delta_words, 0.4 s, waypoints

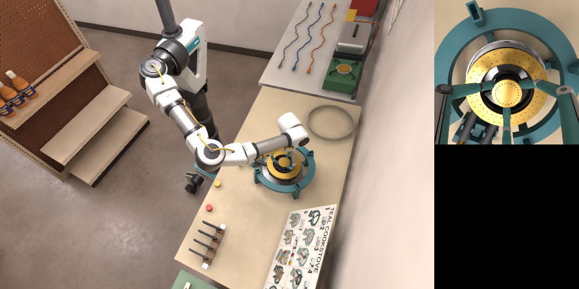R 177 1111 628, 0 100 -3, -54 -2 -84, 49, tips 0 -30 198, 26 16 198, -27 16 199. Base. Camera 1222, -12 82 56, 99 14 0

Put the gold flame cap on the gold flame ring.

R down 10 near 1 tipaway 0 close 14t500528492i463478485m539475483 B500500500
